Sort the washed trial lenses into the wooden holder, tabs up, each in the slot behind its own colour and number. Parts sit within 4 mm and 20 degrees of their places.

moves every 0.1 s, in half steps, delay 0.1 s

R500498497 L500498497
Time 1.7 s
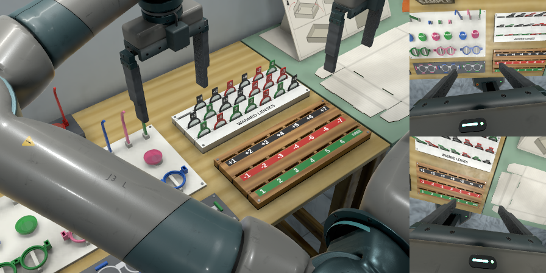C544 R571644463500600500575500566128e653590482 L477628411500600500575500566128e432574341

B495502500
B483506500
B470510500
B464512500
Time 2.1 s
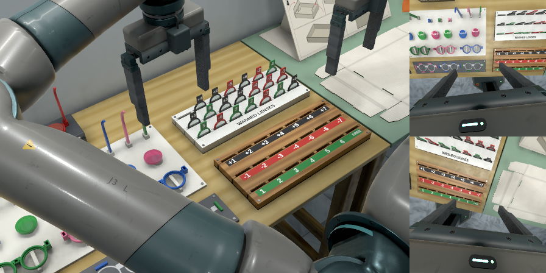C544 R574645455500600499575500566128e656590476 L480629404500600499575501566128e434574334

B469511500
B483506500
hold
hold
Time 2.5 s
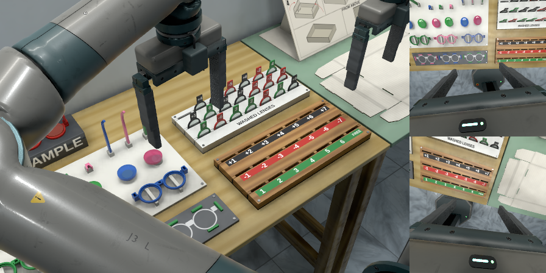C544 R578644447500600500575500566128e659590467 L483628395500600500575500566128e438575326

hold
hold
hold
hold
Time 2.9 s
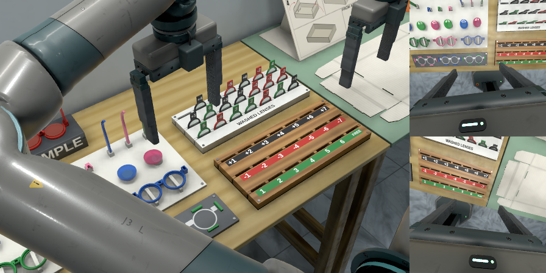C544 R577644448500600500575500566128e659590468 L483628397500600500575501566128e438574326

hold
hold
hold
hold
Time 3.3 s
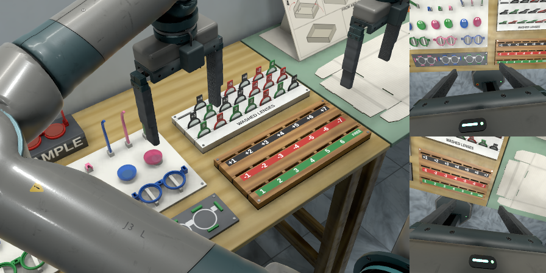C544 R577645449500600500575500566128e659590468 L482628397500600499575501566128e438574326

hold
R481498508505500504460 L486498483
R457500521508502506460 L469500469
R424500536515502513460 L446500450
